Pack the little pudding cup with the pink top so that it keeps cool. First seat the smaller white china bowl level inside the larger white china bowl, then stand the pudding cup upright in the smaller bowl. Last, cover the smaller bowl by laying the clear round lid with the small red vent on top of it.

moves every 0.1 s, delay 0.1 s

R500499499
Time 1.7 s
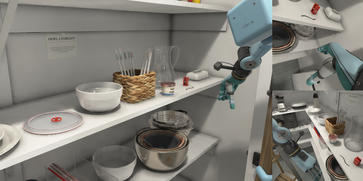C515 R596578500500600500495500600096t515488623i521606624m504606625r487607622l472604602e624462407

R493497499500498500500t500503501i500497501m500496500r500496500l500497501
R483492498501494500500t500507501i500493501m500493500r500493500l500495503
R467486497501488500500t500510501i500490501m500490500r500490500l500493504
R453481495502483500500t500511500i500490500m500489500r500490500
R443477494502479501500t500510500i500490500m500489500r500490500l501494503
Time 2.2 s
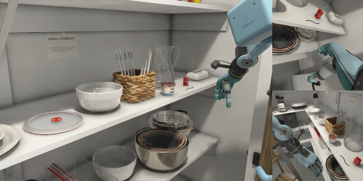C515 R590576499500600501488499599085t515497624i521596626m504597625r488598622l472598606e624461406

R438475492503476501500t500510500i500490500m500489500r500490500l501493503
R437474490503475501500t500511500i500490500m500490500r500489500l500491503
R438474487503475502500t500511500i500490500m500489500r500489500l500490502
R440475485503476502500t500505500i500498500m500499500r500494500l500492500
R442476483503476502500t501518498i500491499m500496499r500496500l500493499
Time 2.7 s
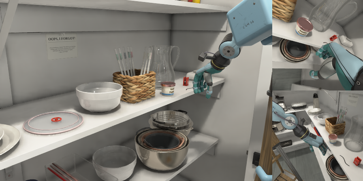C515 R566566496498600504457496590053t515513624i521581626m504580625r488581622l473585610e624461405

R443476481504475503500t500499500i500498500m500498500l500501500
R445476479504475503500t500499500i500499500m500499500r500498500l500499500
R448476477504475504500i500501500m500498500
R449477475504476504500t500499500m500498500l500497500
R451478473503476505500e518506524
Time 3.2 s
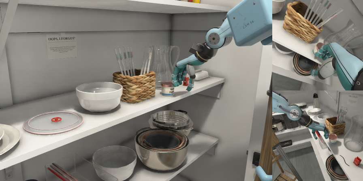C515 R544557489493599508431490571047t515516624i521578625m504579625r488578622l473580609e627462408

R452478472503476505500
R455478471503476506500
R456477470503476506500
R457477469503476507500
R457478469502476507500
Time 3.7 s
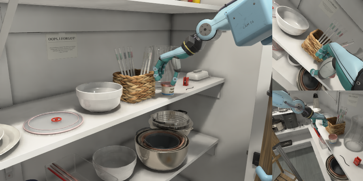C515 R525549478484598508412482545046t515516624i521577625m504577625r488578622l472580609e633464417

R457478468502476507500
R457479468501476507500
R456480468501476507500
R455481469501476507500
R453490471500478506500
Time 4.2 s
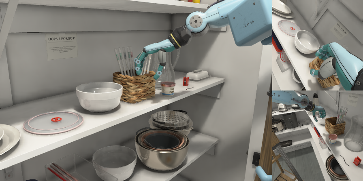C515 R508541465473596504405473514046t515516624i521577625m504577625r488578622l472580609e636472434

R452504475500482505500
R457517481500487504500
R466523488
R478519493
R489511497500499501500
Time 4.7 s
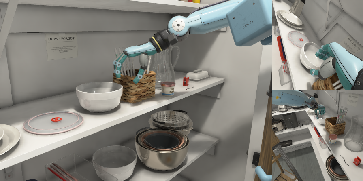C515 R491544457468595498405468494046t515516624i521577625m504577625r488578622l472580609e626482450

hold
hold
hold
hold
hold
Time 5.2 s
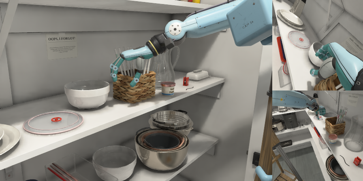C515 R489546457467595498406467493046t515516624i521577625m504577625r488578622l472580609e623484452

R501499499
hold
hold
R498497490500498500500
R494496481500495500500
R489497468500492500500
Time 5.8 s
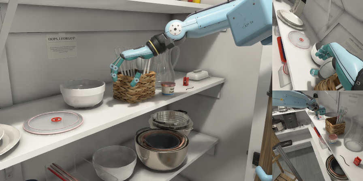C515 R489545456467594498406467493046t515516624i521577625m504577625r488578622l472580609e624484452

R486499460500490500500
R484503455500489500500
R484507453500489500500
R484512454500489500500
R485515457500490500500
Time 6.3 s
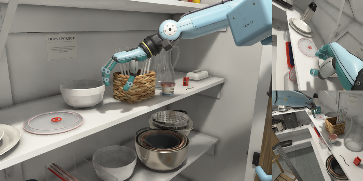C515 R483546440468595493408467480046t515516624i521577625m504577625r488578622l472580609e618485453

R488516465500492500500
R491513473500494500500
R495508483500496500500
hold
R499501496
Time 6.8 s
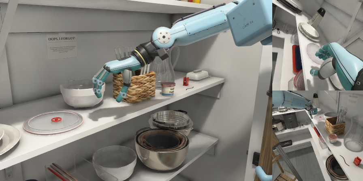C515 R479552429469595490410468471046t515516624i521577625m504577625r488578622l472580609e611488454

hold
hold
hold
R494496494
R488495490
R485501487
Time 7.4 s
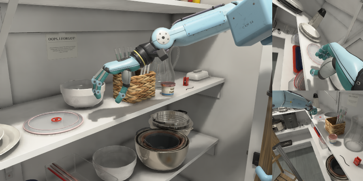C515 R478552428469595490410468471046t515516624i521577625m504577625r488578622l472580609e610488454

R486509489
R491510493
R496507496
hold
hold
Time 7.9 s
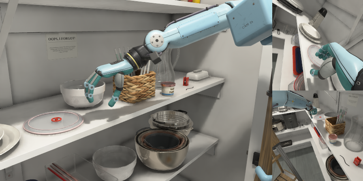C515 R473554425469595490410468471046t515516624i521577625m504577625r488578622l472580609e604488452

hold
R495497504
R490497508
R485504512
R484514513
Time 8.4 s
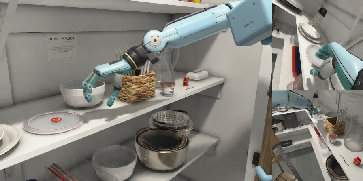C515 R472554426469595490410468471046t515516624i521577625m504577625r488578622l472580609e603489453

R486519511
R490518508
R495512504
R498506501
hold
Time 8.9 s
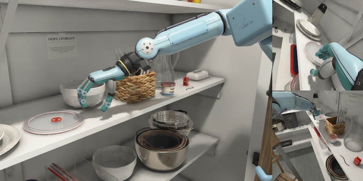C515 R467560430469595490410468471046t515516624i521577625m504577625r488578622l472580609e598494456

hold
hold
R502490504500502500500
R503480510500503500500
R504467519500506500500
R506460527500507500500
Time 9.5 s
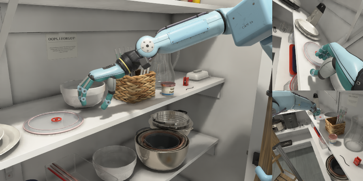C515 R467557432469595491409468473046t515516624i521577625m504577625r488578622l472580609e598493456

R507460534500509500500
R508466542500511500500
R509478548500512500500
R509489551500513500500
R510498552500513500500
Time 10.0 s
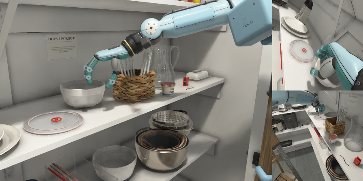C515 R470544447468595495407468485046t515516624i521577625m504577625r488578622l472580609e604488452

R509502549501513501500
R508504543501512500500
R507504533501509500500
R504502520500506500500
hold
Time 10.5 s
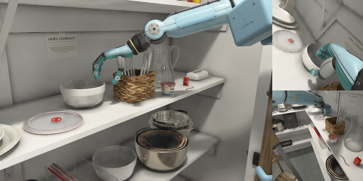C515 R472545465468595500405468500046t515516624i521577625m504577625r488578622l472580609e607486452

R501499503
hold
hold
R498507499t500503500i500497500m500497500r500496500l500497500
R494515499501499500500t500505500i500496500m500495500r500495500l500496500
R491524500i500496500r500495500l500496500
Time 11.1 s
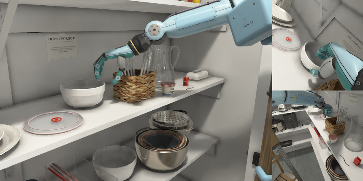C515 R472546467467594501406467502044t515517624i521576625m504576625r488576622l472578609e607486452

R490527500t500504500i500496500m500495500r500495500l500496500
R490526500t500504500i500496500m500495500r500495500l500496500
R492523500i500496500m500495500r500495500l500496500
R494515500t500504500i500496500m500495500r500495500l500495500
Rt500504500i500496500m500495500r500495500l500495500
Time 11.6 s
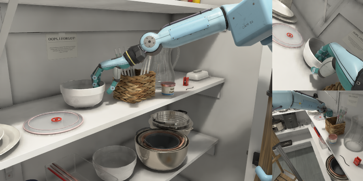C515 R469556467467595501405467501030t515523624i521569625m504568625r488568622l472572609e602490454

Rt500504500i500496500m500495500r500495500l500495500
Rt500504500i500496500m500495500r500495500l500494500
Rt500504500i500496500m500495500r500495500l500494500
Rt500504500i500496500m500495500r500495500l500494500
Rt499504500i500496500m500495500r500494500l500494500
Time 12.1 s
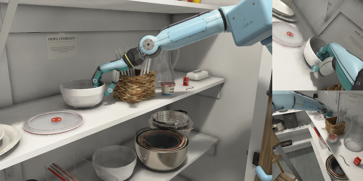C515 R468558467467595501405467501017t516529624i521563625m504560625r488560622l472563609e601491455

Rt499505500i500496500m500495500r500494500l501494500
Rt500505500i500496500m500495500r500494500l501494500
Rt500505500i500495500m500495500l500495500
Rt500500499i500495500m500496500l500499499
Ri500495500
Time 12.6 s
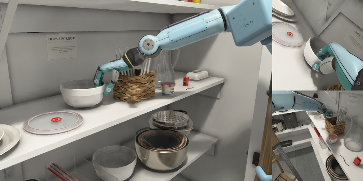C515 R468558467467595501405467500006t515534625i521557625m504552625r488552622l472556610e601491455

Ri500495500
R501497499t501509498i500497499m500498499r500497500
R501489499500500503500t502520494i499493496m500496497r500496500
R502480499500500505500
R502473499500500507500t502520493i499491496m500495498r501496498
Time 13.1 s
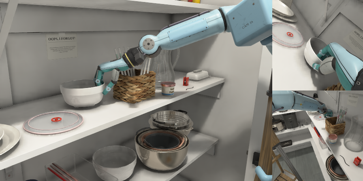C515 R468557467466594501406466500000t516537624i520553625m504550625r487550623l472557609e601491455

R503472499500500507500t502521492i500488495m501494497r501495497l501498499
R502478498500500506500t502525489i500485493m501493496r501495497l501497499
Rt502529486i499483492r500497498
R501493499t502532484i498483492m500493496l500499500
Rt501534482i496483491r501496498l499499500
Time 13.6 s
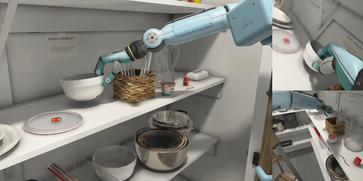C515 R468549467460592500408460501000t518537624i524552624m504548624r487548621l474556609e606490456

Rl499498500
R501497499t501533483i499481491
R501497498501500502500m502493496l501498499
R502497497
R510497490501497503500
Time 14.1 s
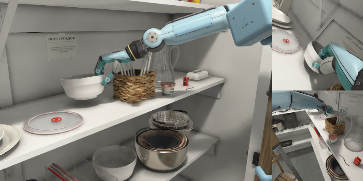C515 R468549467460592500408460501000t517538623i519553624m504548624r488547621l473554609e606491456

R520498481500494504500
R533499469500489505500t500532483l499500500
R544499459500486506500
R551499451500483507500
R554499448500483508500
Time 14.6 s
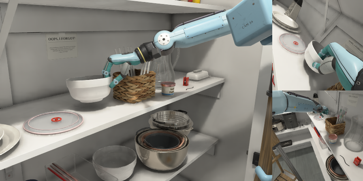C515 R478549458456590496411456491000t517538623i519553624m505548624r488547621l473554608e615492460

R554502446499483507500t499532483r500498499l501499500
R554506446499483505500
R552511445500484502500
R551516445500485500500
R549521445501487498500
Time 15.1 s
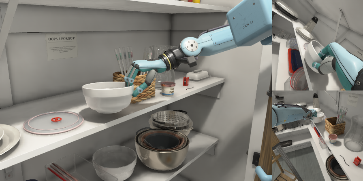C515 R498552437453587485418451472000t517538623i519553624m505548624r488547621l473554609e635500468

R548526448501489498500t498532483r501497499l500499500
R543537455
R538548464500499499500
R528560477500505500500
R520567489499511500500
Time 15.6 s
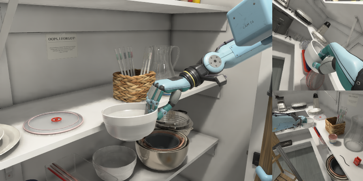C515 R515565419457588482420453463000t517538623i519553624m505548624r488547622l473554609e644501468

R511569504499515501500t497532483l500498499
R504568518499517502500
R495561532500517503500
R488554543500517503500
R481544552501516503500
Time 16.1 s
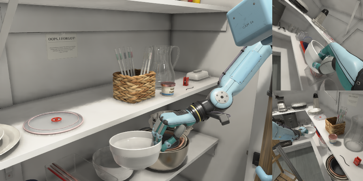C515 R518592424453588489415452480000t517538623i519553624m505548624r488547621l473554608e633499468

R477538557501515503500
R475533560501514503500t496532483l501499500
R475531561500514503500
R475530562500515503500
R476529562500516504500
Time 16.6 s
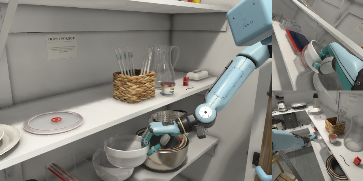C515 R508607447450586499414449498000t517538623i519553624m505549624r488547621l473554609e625512476

R477528563501518504500
R478527563501519505500
R479526562502519504500
R481525559502518504500
R484520549502516504500t495532483
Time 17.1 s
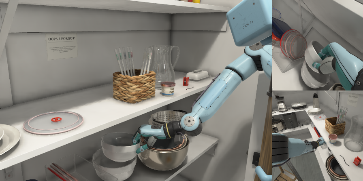C515 R499619472447584511418446518000t517538623i519553624m505548624r488547621l473554609e618525482

R488514538502512503500
R493507523501508503500
hold
hold
hold
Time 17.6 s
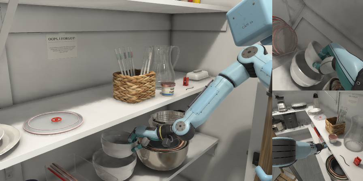C515 R495625485447583519422444529000t516538623i519553624m505549624r488547621l473554609e613532484

hold
Rt495532483m500494497l499498499
hold
R500497499
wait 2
R492503501501500497500
R485510503500499494500
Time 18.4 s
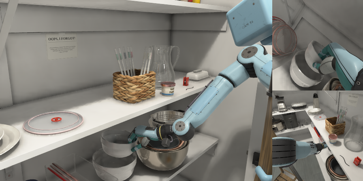C515 R495625485447583519422444529000t516538623i519553625m505549624r488547621l472553608e612532484

R481520505498499490500
R483528507497499489500t494532483l501498500
R488533507497500488500
R492534506497500489500
R495531505497500490500
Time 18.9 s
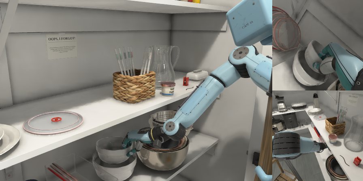C515 R489633487458589515416455530000t516538623i519553625m505549624r488547622l472554609e602532481

R496526504498500492500
R498517503499500495500
hold
hold
hold
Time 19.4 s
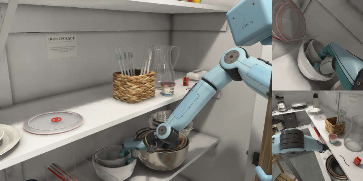C515 R488644489468594512411466531000t515538623i519553624m505549624r488547622l473553609e595535480

hold
R500499499
R501502499500500501500
R501504499
R501498499501500501500
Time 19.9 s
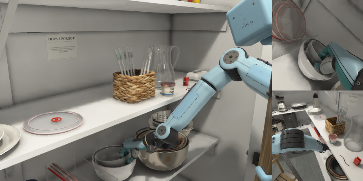C515 R488644489468594512411466531000t515538623i519553625m505549625r488547622l472554609e594535479

R501497499501500501500
hold
hold
hold
hold
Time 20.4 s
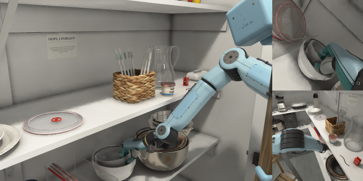C515 R488644489468594512411466531000t515538623i519553625m505549625r488547622l472554609e594535480

R501498498500500501500t496530485l501497499
R500498499499500500500t496515494i501491497m500497499r500499499l501498499
R499498499t499500500i500499500m500501500r500501500l500501500
R498496500t500499500i500501500
R497493500m500501500r500501500
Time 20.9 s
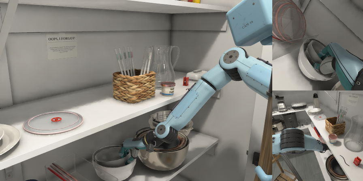C515 R487644489469594510411467531001t516536624i519554625m505550625r488548621l473554609e594535479

R497488501t500500499i500501499m500501500r500501500l500502500
R497483501501501502500t499501499i500502500m500502500r500502500l500502500
R499474500502501506500t499499499i499506500m500506500r500506500l500506500
R503467499503501510500t499496499i500510501m500513501r500511500l500507500
R513460495504503511500t499492499i501512500m500515500r500513500l499511500
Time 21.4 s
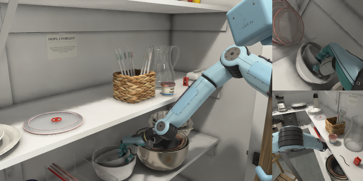C515 R486638490466593512412464531011t516531624i519558625m505554625r488552621l473559609e594532479

R523456489504507509500t499488500i501512501r500514500l500510500
R536455481502513504500t499488500i502511500m499513500r500516500l500512500
R546457475499517499500t500490500i501511500m499513500r500511500l500514500e512438473
R553459472497520495500t500491501i501511500m499513501r500513500l500514500e508431463
R557461471496522493500t501490500i501511500m500512500r500514500l500513500e507430457
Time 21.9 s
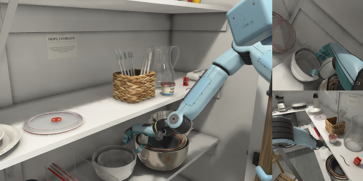C515 R497622484461590519420456542047t514515624i520577625m504576625r488574621l472578609e603519476

R558461471496523492500t501489500i500511500m500511500r500515500e507430451
R558461470495523492500t500489500i500511500m500511500r500513500l500507499e508432445
R558461471495523493500t500489500i500511500m500511500r500511500l500508497
R557460471494523493500t500489500i500511500m500511500r500511500l500510496
R556457475494523494500t500493500i500507500l500508497
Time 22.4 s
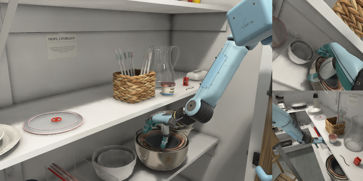C515 R520607474475594523433466567082t515498624i521595625m504594625r488595622l473593608e607492458

R553452479495523495500t500497500
R546446489496523496500
R538439499497523497500t500501500
R527434510499521499500
R517432519500519500500
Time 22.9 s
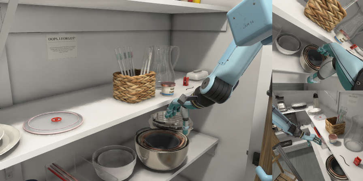C515 R539587469488596523455474586092t515494624i521600625m504600625r488601622l473598605e614469426

R508433528501516501500
R500436536502513501500
R493442544502509501500
R487449550502506501500
R482458554502502500500
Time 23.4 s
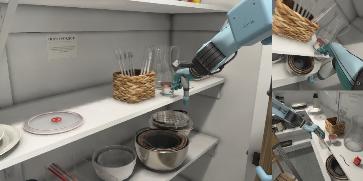C515 R541562482492596527473472592091t515494624i521600625m504600625r488601622l473598605e620461404

R479467555501499500500e499508534
R480476547501497500500
R484483537
R490490522501498501500
R495494511
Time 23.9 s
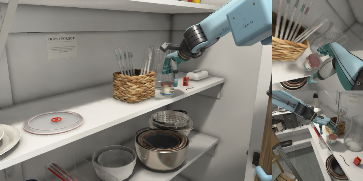C515 R534551501492596528472471592091t515494624i521600625m504600625r488601622l473598605e619464415

hold
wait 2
R500499499
hold
R500504500t500504500i500497500m500497500r500497500l500496502
R500512503500500499500t500508500i500493500m500493500r500493500l500493503
